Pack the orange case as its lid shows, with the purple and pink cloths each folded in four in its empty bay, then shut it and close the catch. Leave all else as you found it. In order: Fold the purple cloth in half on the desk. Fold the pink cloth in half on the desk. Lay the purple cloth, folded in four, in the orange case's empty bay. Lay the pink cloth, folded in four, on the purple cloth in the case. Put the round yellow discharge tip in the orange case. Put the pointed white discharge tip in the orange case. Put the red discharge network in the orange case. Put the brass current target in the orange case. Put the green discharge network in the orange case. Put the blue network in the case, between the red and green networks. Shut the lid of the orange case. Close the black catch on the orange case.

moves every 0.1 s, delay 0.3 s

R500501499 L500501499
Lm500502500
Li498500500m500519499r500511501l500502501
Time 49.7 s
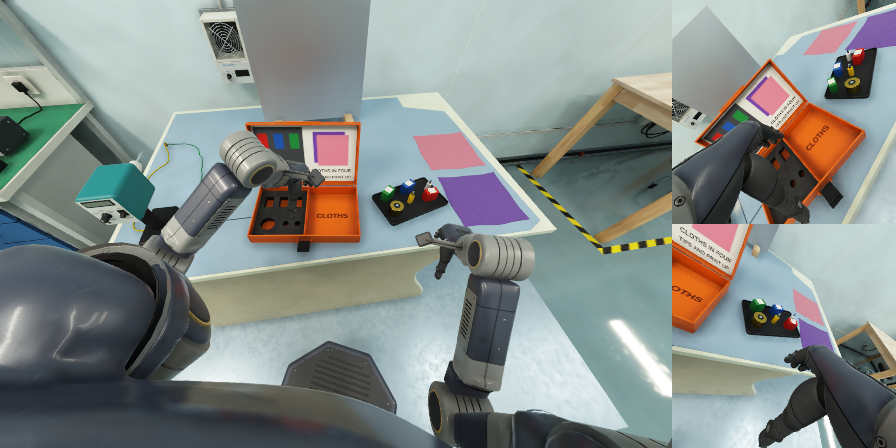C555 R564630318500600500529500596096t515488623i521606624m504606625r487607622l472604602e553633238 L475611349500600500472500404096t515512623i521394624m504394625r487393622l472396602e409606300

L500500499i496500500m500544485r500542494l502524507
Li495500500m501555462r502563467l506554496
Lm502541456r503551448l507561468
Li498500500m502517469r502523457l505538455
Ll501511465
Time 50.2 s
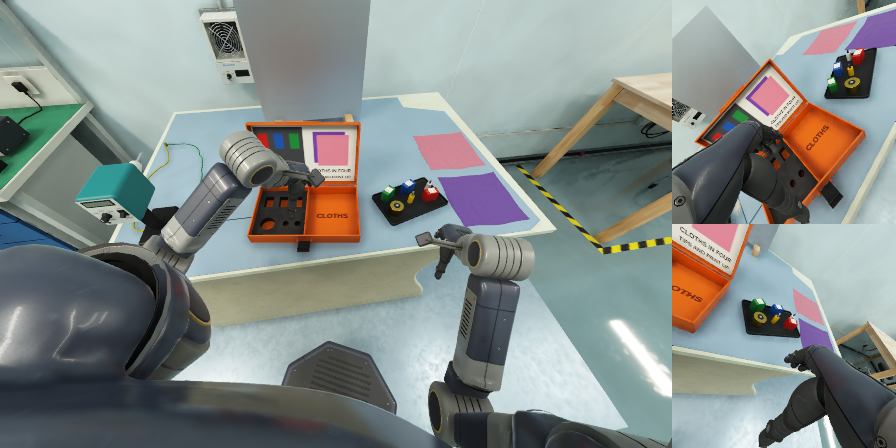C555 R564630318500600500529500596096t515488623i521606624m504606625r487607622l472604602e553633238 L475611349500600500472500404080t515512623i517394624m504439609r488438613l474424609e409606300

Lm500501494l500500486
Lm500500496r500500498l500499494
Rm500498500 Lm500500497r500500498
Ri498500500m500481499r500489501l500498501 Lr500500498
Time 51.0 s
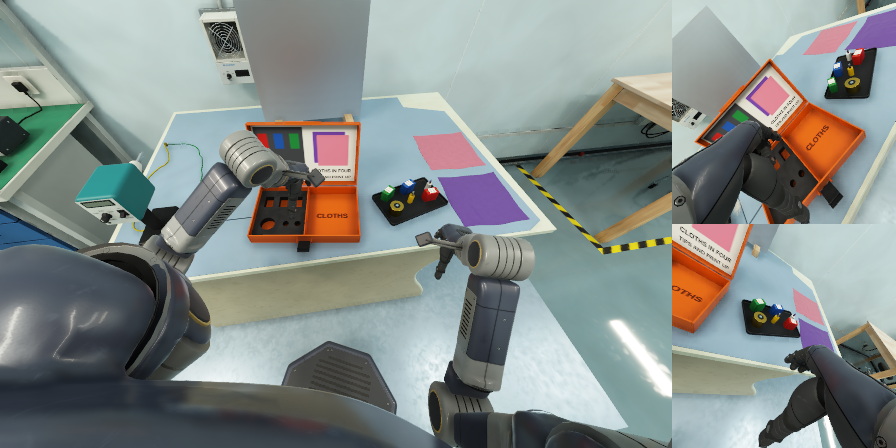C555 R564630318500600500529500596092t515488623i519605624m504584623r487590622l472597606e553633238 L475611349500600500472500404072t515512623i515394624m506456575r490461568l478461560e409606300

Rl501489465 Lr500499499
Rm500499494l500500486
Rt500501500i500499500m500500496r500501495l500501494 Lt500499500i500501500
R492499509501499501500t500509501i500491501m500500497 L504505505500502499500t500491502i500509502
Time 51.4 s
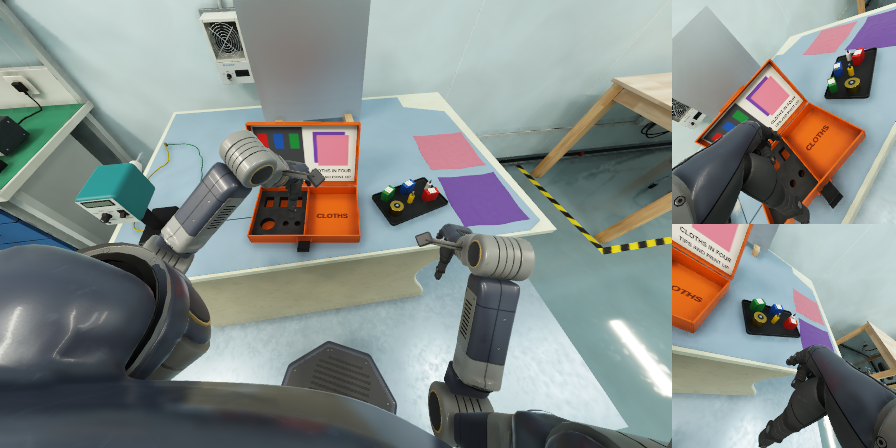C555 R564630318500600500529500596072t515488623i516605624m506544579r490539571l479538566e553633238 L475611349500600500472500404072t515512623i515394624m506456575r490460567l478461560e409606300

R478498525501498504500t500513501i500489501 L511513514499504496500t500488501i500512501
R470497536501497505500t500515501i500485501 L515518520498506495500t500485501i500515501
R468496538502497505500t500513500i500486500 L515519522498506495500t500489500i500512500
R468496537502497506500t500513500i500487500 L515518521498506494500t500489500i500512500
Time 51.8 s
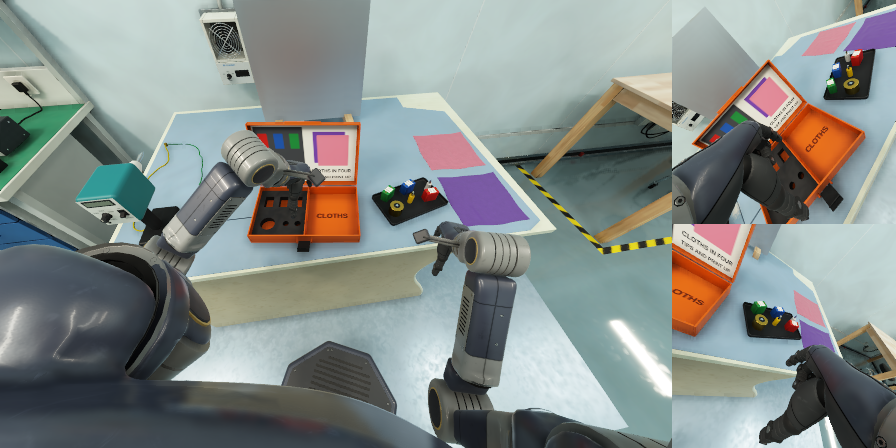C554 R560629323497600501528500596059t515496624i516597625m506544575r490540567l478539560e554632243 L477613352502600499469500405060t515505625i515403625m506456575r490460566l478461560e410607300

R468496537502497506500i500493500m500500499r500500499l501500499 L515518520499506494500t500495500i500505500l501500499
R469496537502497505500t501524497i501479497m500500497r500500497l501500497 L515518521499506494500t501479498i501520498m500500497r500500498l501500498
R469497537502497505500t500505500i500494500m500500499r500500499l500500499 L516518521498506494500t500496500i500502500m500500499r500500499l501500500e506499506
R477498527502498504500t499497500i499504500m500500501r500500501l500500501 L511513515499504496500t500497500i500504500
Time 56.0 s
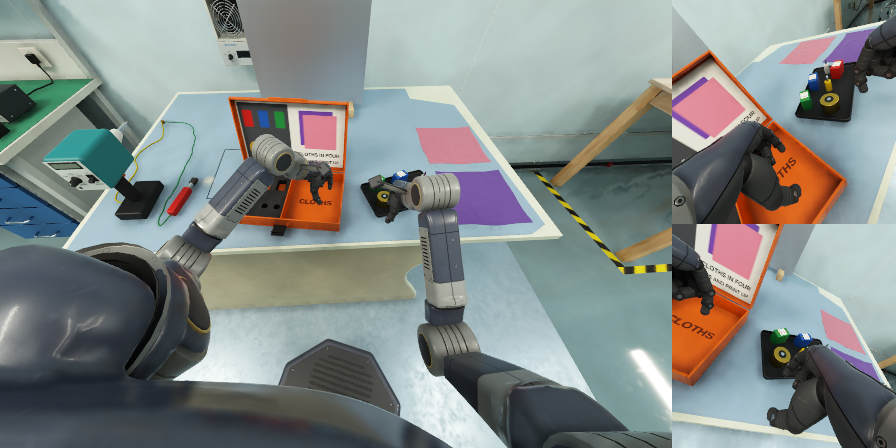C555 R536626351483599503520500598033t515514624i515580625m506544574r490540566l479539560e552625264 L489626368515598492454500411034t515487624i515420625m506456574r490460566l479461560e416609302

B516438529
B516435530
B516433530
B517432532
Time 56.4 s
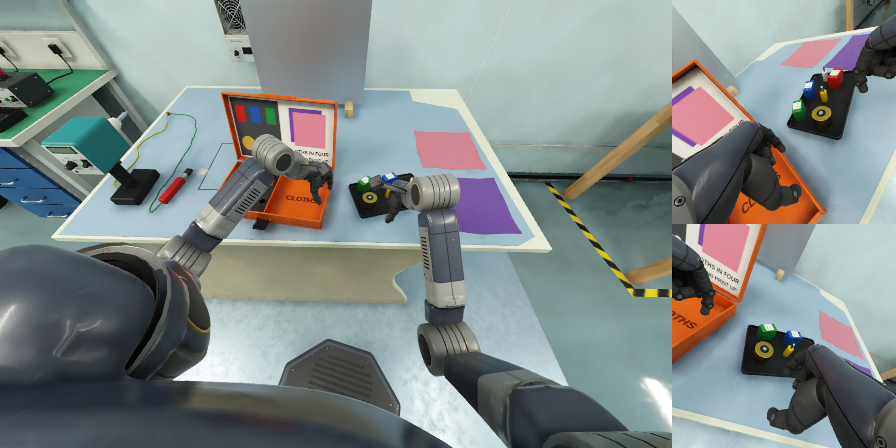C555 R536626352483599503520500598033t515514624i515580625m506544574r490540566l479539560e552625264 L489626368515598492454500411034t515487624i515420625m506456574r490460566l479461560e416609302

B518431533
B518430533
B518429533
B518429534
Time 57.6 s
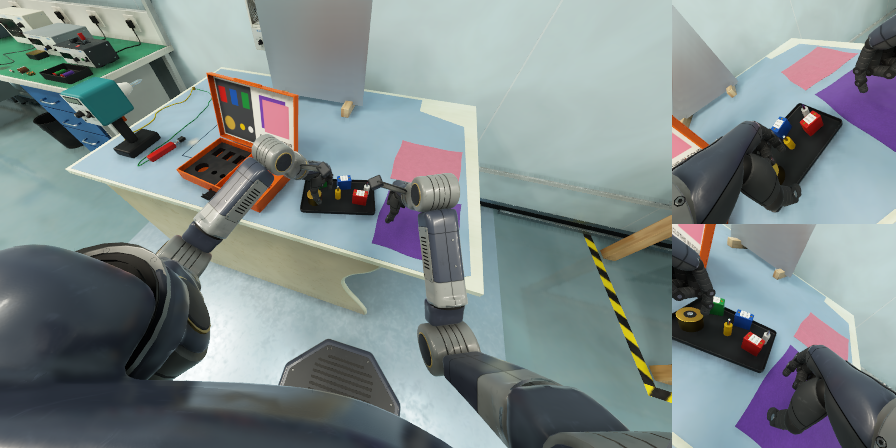C555 R536626351483599503520500598033t515514624i515580625m506544574r490540566l479539560e548625264 L489626368515598492454500411034t515487624i515420625m506456574r490460566l479461560e413609303

B513445526
B512448525
B512452523
B511456520
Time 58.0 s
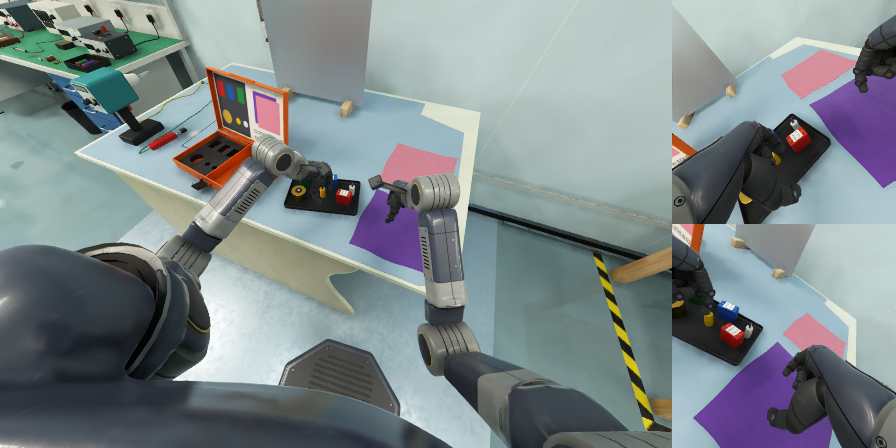C555 R536626351483599503520500598033t515514624i515580625m506544574r490540566l479539560e549625264 L489626368515599492454500411034t515487624i515420625m506456574r490460566l479461560e413609303

B510460518
B508464517
B507469515
B506474512
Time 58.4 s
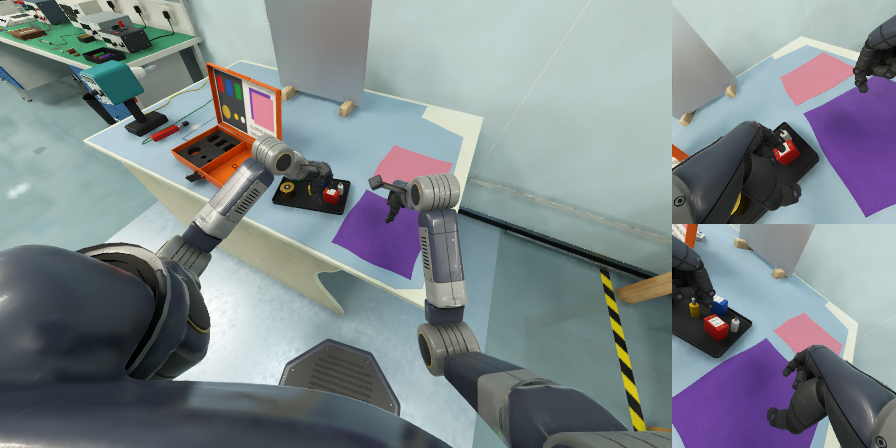C555 R536626351483599503520500598033t515514624i515580625m506544574r490540566l479539560e551625264 L489626368515599492454500411034t515487624i515420625m506456574r490460566l479461560e415609302

B505479510
B504484508
B503489505
B501494502
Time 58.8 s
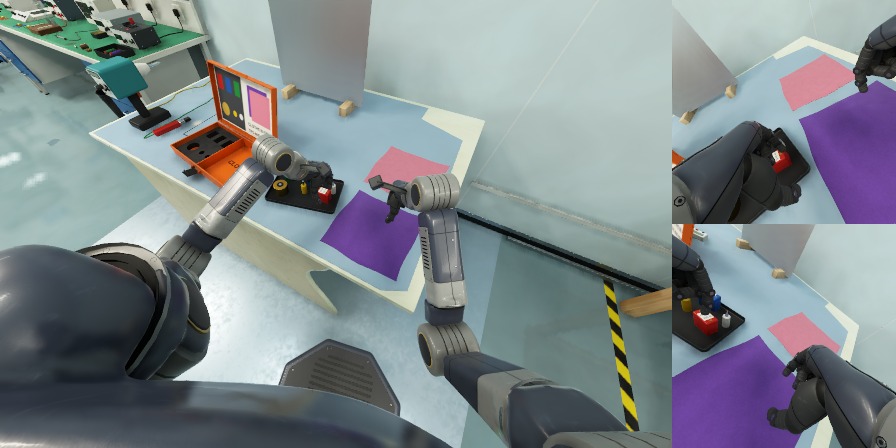C555 R536626351483599503520500598033t515514624i515580625m506544574r490540566l479539560e551625264 L489626368515599492454500411034t515487624i515420625m506456574r490460566l479461560e415609302

B500497502
B500495506
B501489511
B502482517
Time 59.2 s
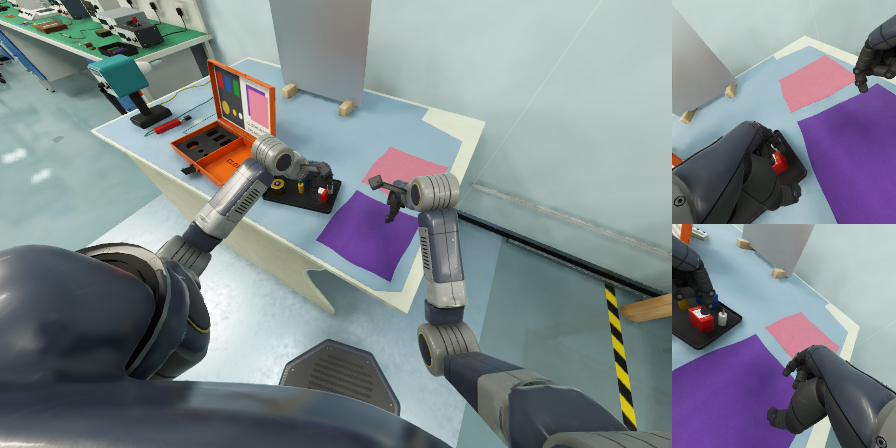C555 R536626351483599503520500598033t515514624i515580625m506544574r490540566l479539560e552625264 L489626368515599492454500411034t515487624i515420625m506456574r490460566l479461560e415609302

B503476523
B504470529
B504465534
B505461540
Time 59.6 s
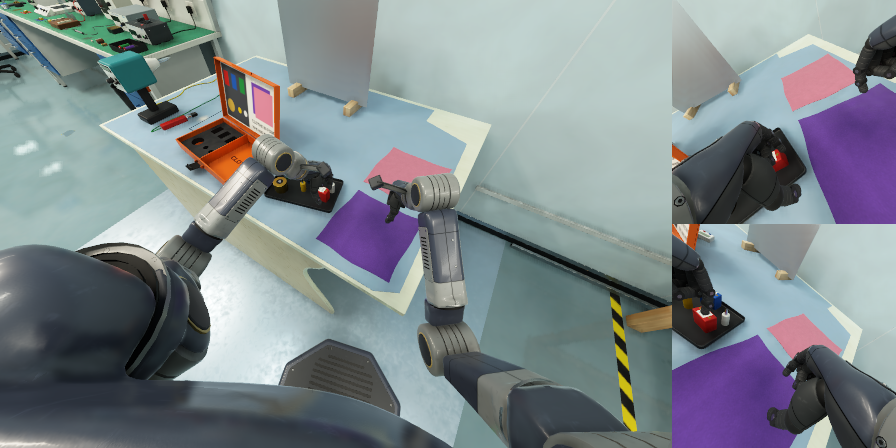C555 R536626351483599503520500598033t515514624i515580625m506544574r490540566l479539560e552625264 L489626368515598492454500411034t515487624i515420625m506456574r490460566l479461560e416609302

B506456544
B507451549
B507447553
B508443557
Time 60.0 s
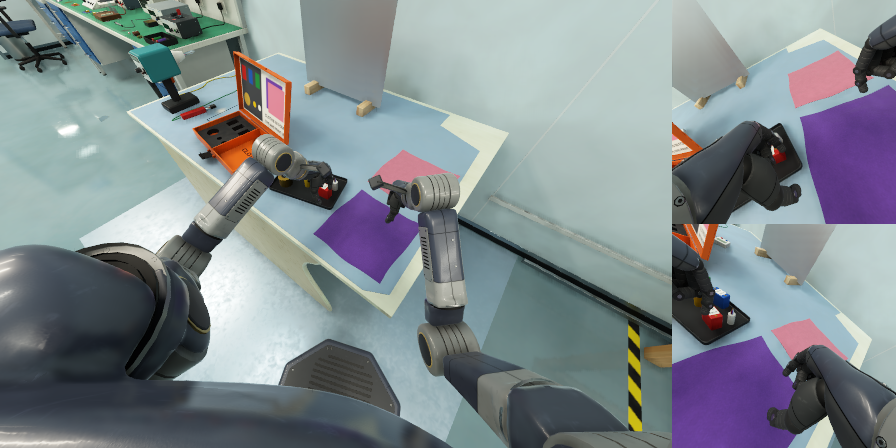C555 R536626351483599503520500598033t515514624i515580625m506544574r490540566l479539560e552625264 L489626368516598492454500411034t515487624i515420625m506456574r490460566l479461560e416609302

B509439560
B510436563
B510434565
B510432568
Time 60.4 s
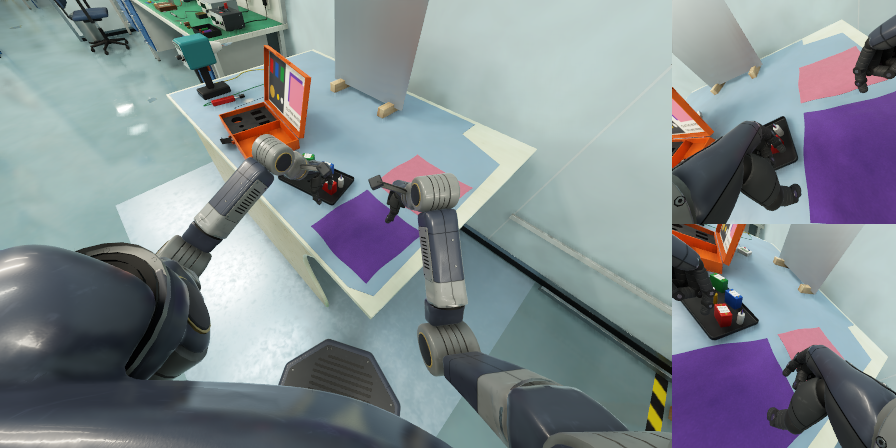C555 R536626351483599503520500598033t515514624i515580625m506544574r490540566l479539560e552625264 L489626368516598492454500411034t515487624i515420625m506456574r490460566l479461560e416609302

B511431570
B511430571
B511429571
B511428571
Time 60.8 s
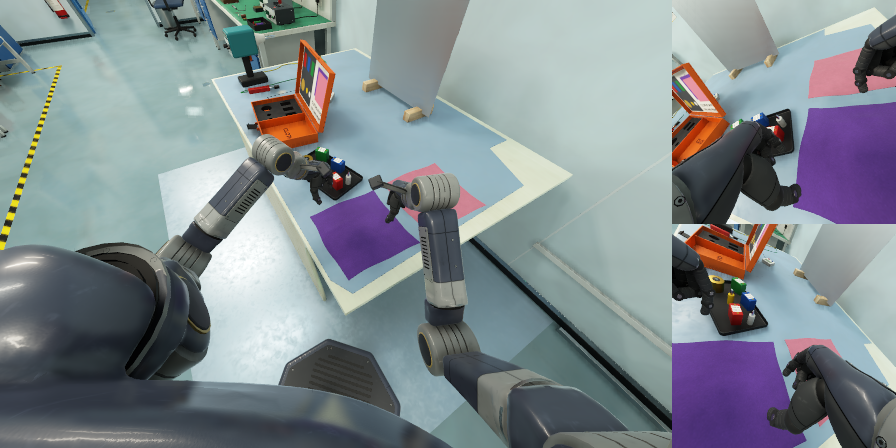C555 R536626352483599503520500598033t515514624i515580625m506544574r490540566l479539560e552625264 L489626368515598492454500411034t515487624i515420625m506456574r490460566l479461560e416609302

B511429571
B511430570
B511431568
B510433567
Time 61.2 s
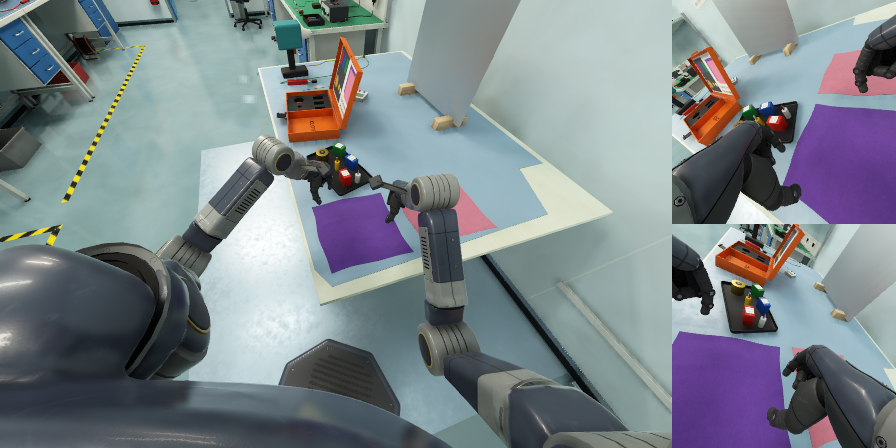C555 R536626352483599503520500598033t515514624i515580625m506544574r490540566l479539560e552625264 L489626368515598492454500411034t515487624i515420625m506456574r490460566l479461560e415609302

B510436565
B509438562
B509441558
B508445554
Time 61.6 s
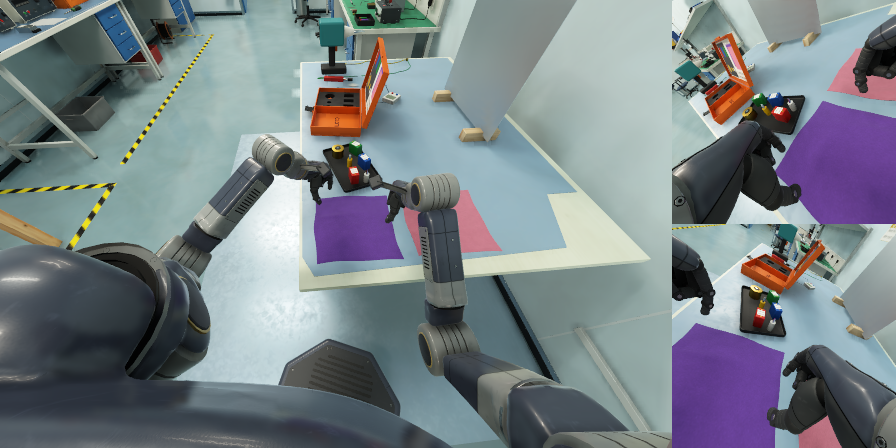C554 R536626352483599504520500598033t515514624i515580625m506544574r490540566l479539560e549625265 L489626368515599493454500411034t515487624i515420625m506456574r490460566l479461560e413609306

B507449550
B506454547
B506459542
B505463537
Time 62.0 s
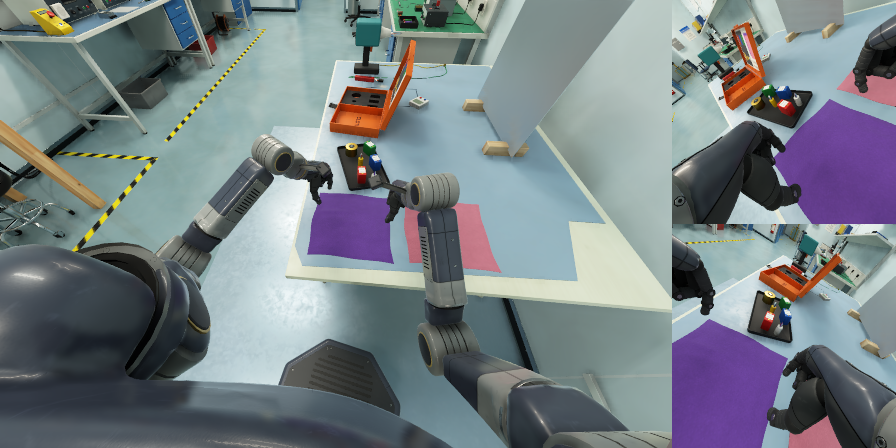C554 R536626352483599503520500598033t515514624i515580625m506544574r490540566l479539560e549625264 L489626368515599492454500411034t515487624i515420625m506456574r490460566l479461560e414609304

B504468531
B503474526
B502480520
B501486514
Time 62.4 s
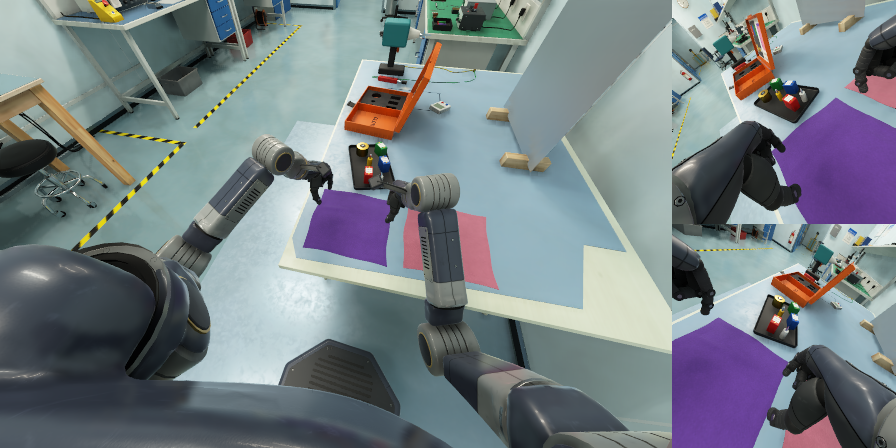C555 R536626351483599503520500598033t515514624i515580625m506544574r490540566l479539560e551625264 L489626368515599492454500411034t515487624i515420625m506456574r490460566l479461560e415609302

B500492508
hold
hold
hold
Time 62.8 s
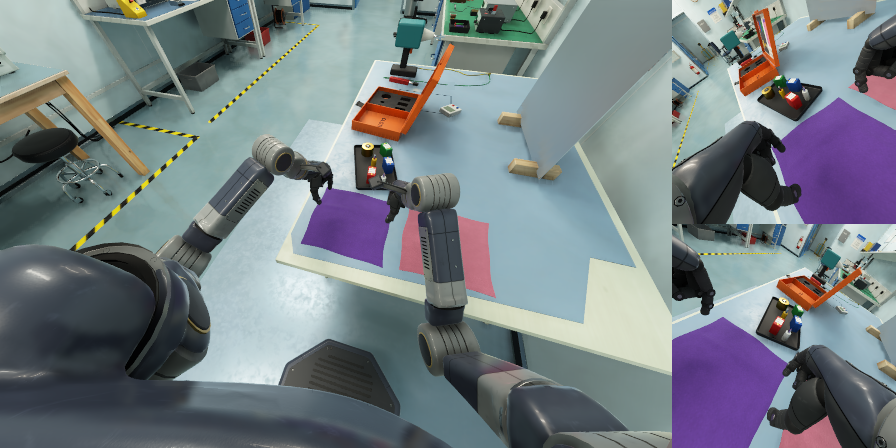C555 R536626351483599503520500598033t515514624i515580625m506544574r490540566l479539560e551625264 L489626368515599492454500411034t515487624i515420625m506456574r490460566l479461560e415609302

hold
hold
R498519501 L498519501
R495538504 L495538503
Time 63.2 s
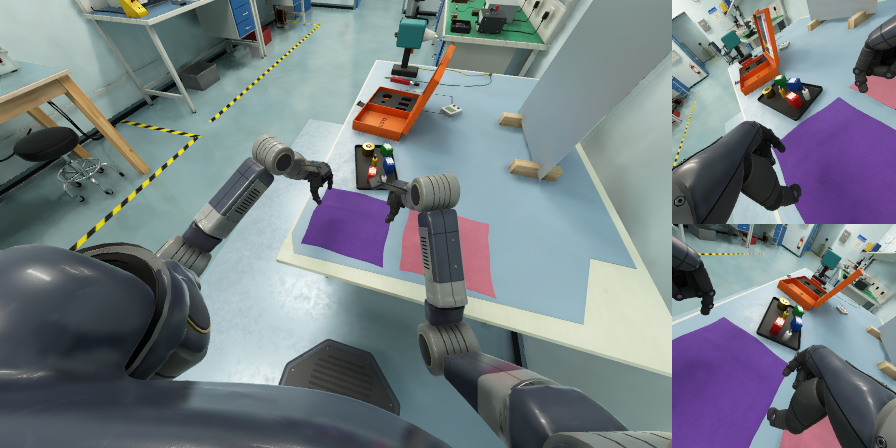C555 R536626351483599503520500598033t515514624i515580625m506544574r490540566l479539560e552625264 L489626368515598492454500411034t515487624i515420625m506456574r490460566l479461560e416609302

R494546504 L494545504
R494543504 L494543504e503513484
R496534502 L497534502e502509488
R499523500 L499523500e503506492
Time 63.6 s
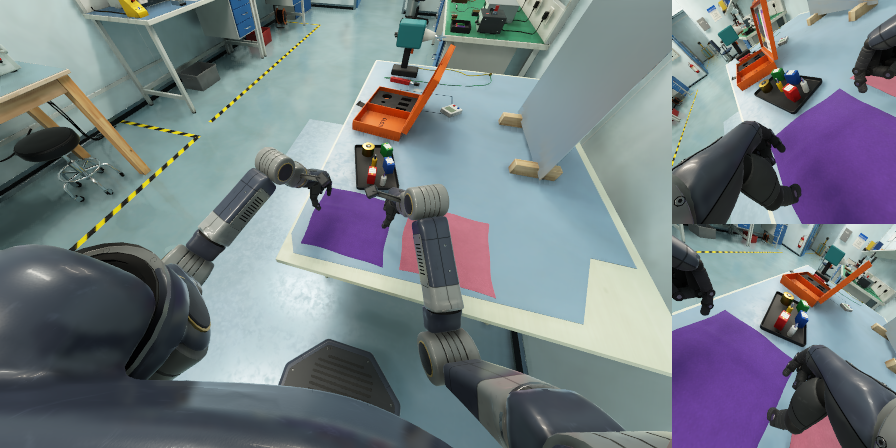C555 R535639353483599503520501598033t515514624i515580625m506544574r490540566l479539560e552628259 L487639369515598492454500411034t515487624i515420625m506456574r490460566l479461560e417615296

R500514499 L500514499
R500508499 L500508499
R500504499500499500500
hold
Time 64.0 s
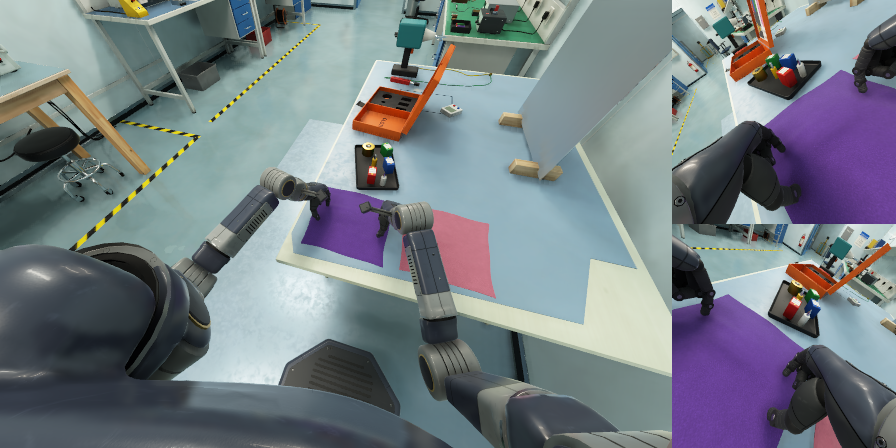C555 R534650354483599503520500598034t515513624i515580625m506544574r490540566l479539560e551629255 L487651370515598492454500411034t515487624i515420625m506456574r490460566l479461560e418618292

hold
Ri500500501
Rt500505501i500496501 Lt500496500i500504500
Rt500505500i500495500 Lt500495500i500505500
R500504498i500495500 Li500505500
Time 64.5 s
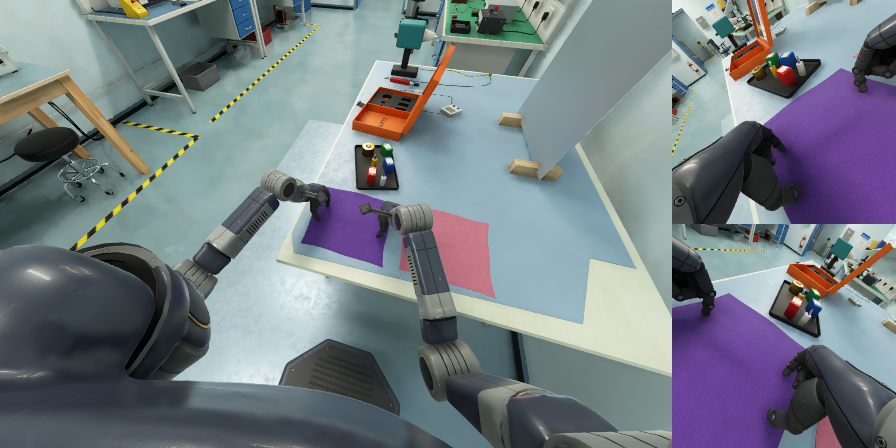C555 R534650354483599503519500598034t515513624i515580625m506544574r490540566l479539560e552629255 L487651370515599492454500411034t515487624i515420625m506456574r490460566l479461560e418618292

Rt500505500i500494500 Lt500495500i500505500
Rt500505500i500495500 L500502500i500505500
Rt500505500i500494500 Lt499496500i500505500
R500504499i500494500 Lt499496500i500505500
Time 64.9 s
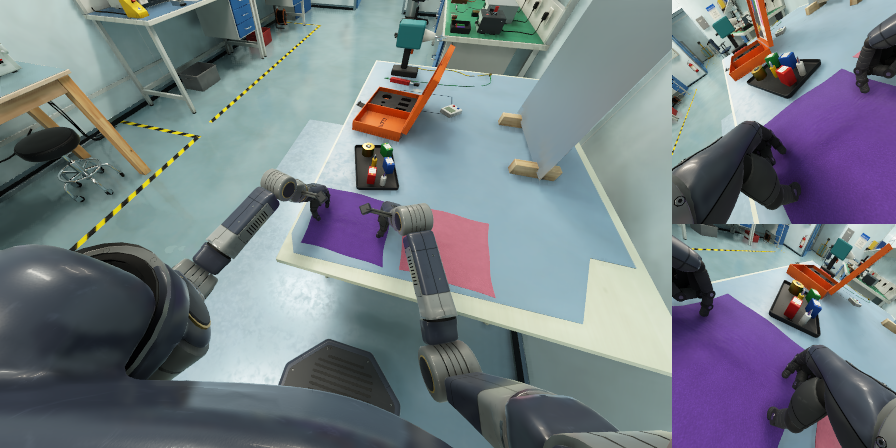C554 R534650354483599503519500598030t515516624i515576626m506544574r490540566l479539560e552629255 L487651370515599492454500411029t515484624i515424625m506456574r490460566l479461560e418618292

Rt500505500i500494500 Lt499496500i500505500
Rt500505500i500493500 Li500505500
Rt500505500i500493500 Lt500496500i500506500
Rt500506500i500493500 Lt500495500i500506500
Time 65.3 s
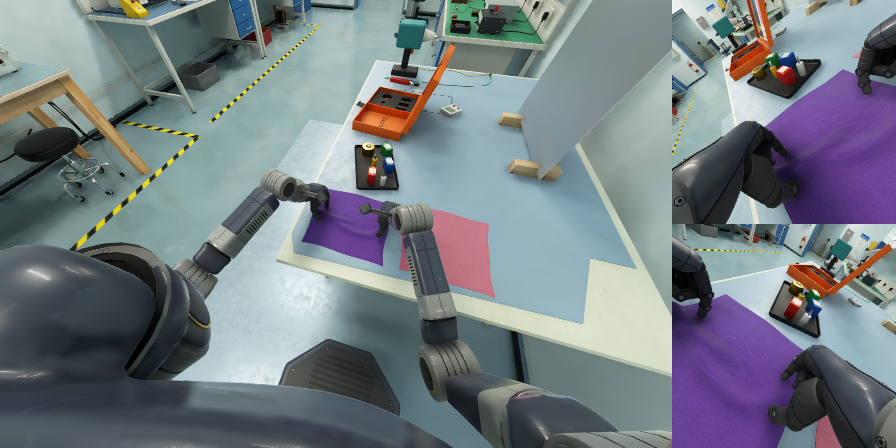C555 R533650354483599504519500598024t515519625i515570626m506544574r490540566l479539560e552629255 L487651370515598492454500411023t515481624i515430626m506456574r490460566l479461560e418618292

Rt500506499i501492499 Li500506500
Rt500506499i501492499 L500503499t499495500i500506500
Rt500506500i501493500 Lt499495500i500506500
Ri500495500 Lt500495500i501507500
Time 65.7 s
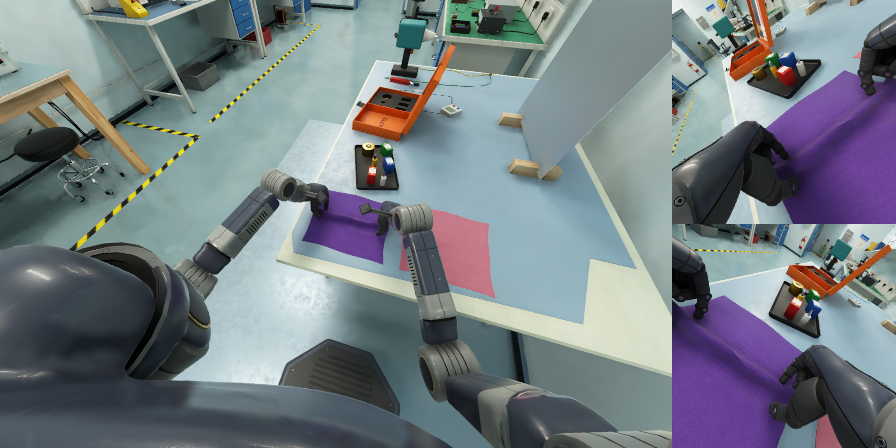C555 R533650354483599504519500598015t515524625i516562626m506544574r490540566l479539560e552629255 L487651370515598492454500411016t516477624i516436626m506456574r490460566l479461560e418618292

Rt500505500i500495500 Lt500495500i501507500
Rt499506500i500493500 Lt500495500i501507500
Rt500507500 Lt500494500i501507499
Rt500508499i501494499 Lt500494500i501507498
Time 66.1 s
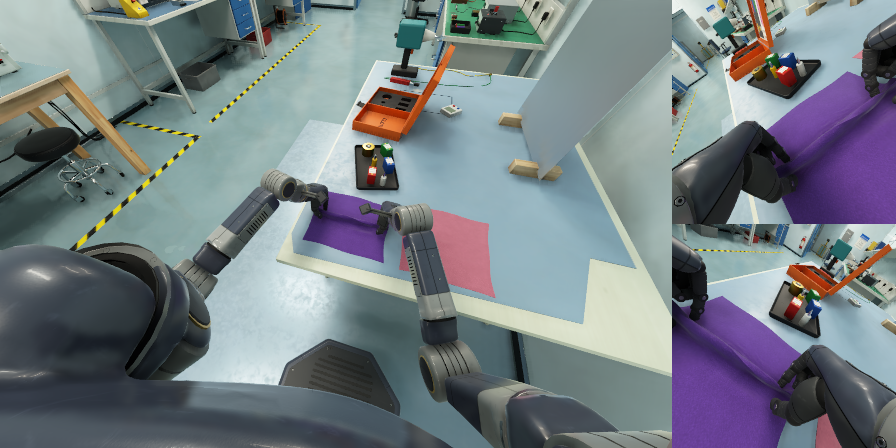C554 R533650354483599503519500598008t515527625i516556626m506544574r490540566l479539560e552629255 L487651370515598492454500411008t516473625i516444626m506456574r490460566l479461560e418618292

Rt500509499i501495499 Lt499494500i500506498
Rt500509499i501495499 Lt499494500
Rt499508499 Lt499493500i500501500
Rt499508499
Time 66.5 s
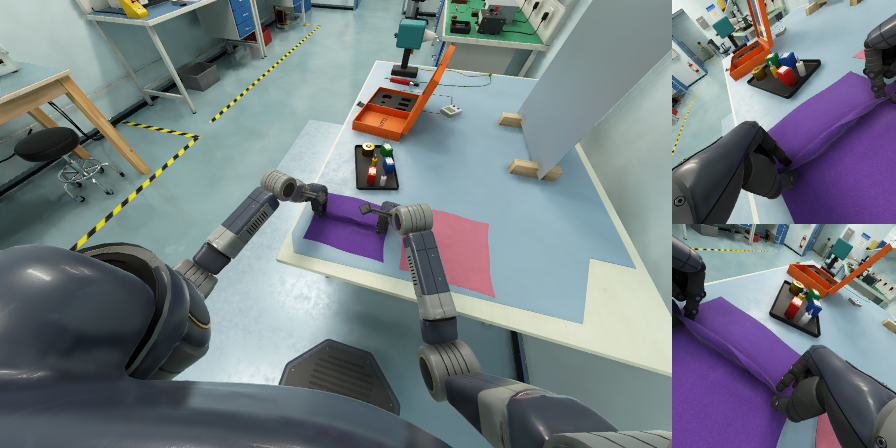C554 R533650354483599503519500598000t516532625i517550625m506544574r490540566l479539560e552629255 L487650370515599492454500411000t516467625i517451625m506456574r490460566l479461560e418618293

Rt499505498i500497499 Lt500491497i501505498m500500499r500500499l500500499
Rt500512497i501491497m500500499r500500499l500500499 Lt500483494i502513494m500500497r500500497l500500497
Rt501519494i503485494m500500497r500500497l501500497 Lt501478492i503519492l501500497
R501503500t501523492i503482491 L500502500m500500497r500500497
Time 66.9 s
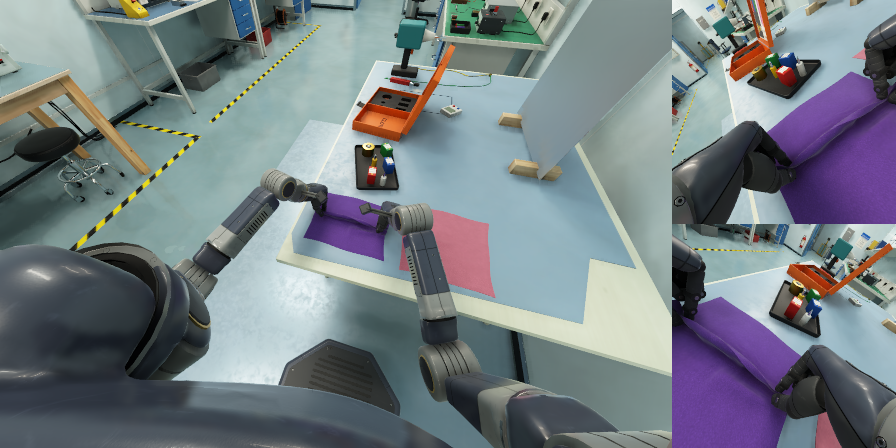C554 R533650354483599503519500598000t516533626i517548625m506544574r490540566l479539560e552629255 L487650370515599492454500411000t516465626i517450625m506456574r490460566l479461560e418618293

R501498500m500500497r500500497l501501497 L500497500m500500497r500500497l501499497
R501491499m500500497r500500497l501500497 L500490499t501477492m500500497
R500477499m500500497l500500498 L501477499i502518491m500500497r500500497l500500498
R500467499t500516495i501486494m500500497r500500497l500500498 L501467498m500500497r500499497l500500498
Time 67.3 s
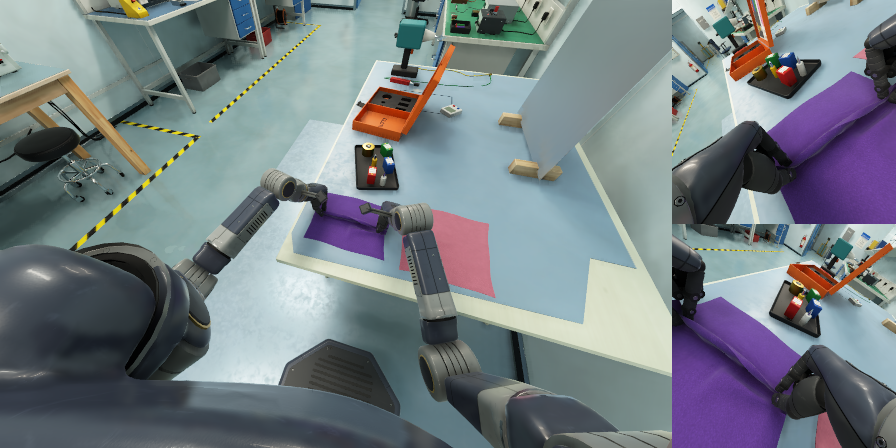C555 R534650354483599503519501598000t516534625i518548625m506544571r490540563l479539557e552629255 L486650370515599492454500411000t517465625i518451625m506456570r490460562l479461556e418617292

R500465499t500511497i501490496m500500497l500500498 L500464499m500500497l500500498
R500468499m500500497r500501497l500501498 L500468499m500500497r500499497l500499498e494486515
R500481499m500500497l500501498 L500481499i503520491m500500497l500499498e495490510
R500494499 Lm500499498r500499498e498496503
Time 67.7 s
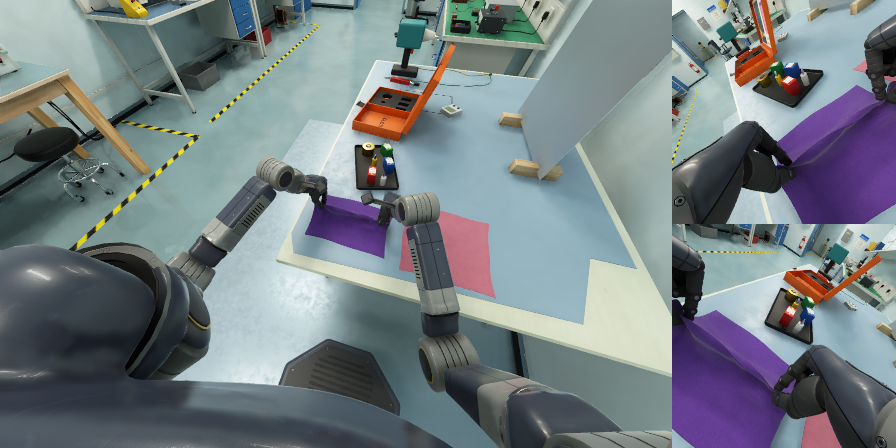C555 R534637354483599503519500598000t516535625i522548625m506544567r490540560l479540554e551627260 L487637370515599492454500411000t516464625i518450625m506456566r490459559l479460553e417614297

Rm500501498r500501499l500501499 Lm500499498l500499499
Lr500498499
Rr500501499
Rr499501499
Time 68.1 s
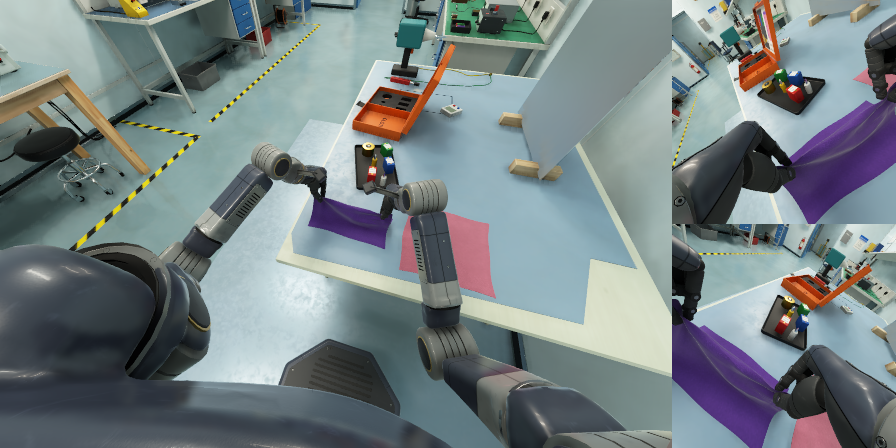C555 R534632354483599503519500598000t514535625i518549625m506545564r490541558l478541552e551626263 L486632370515599492454500411000t516464625i517450625m506455563r490458556l478459551e415611299

hold
Lr499500500
hold
R500489500 L500488499
R500468500 L500467500
R496457508 L495457507500499500500
R489462522500499500500 L488462518500498500500
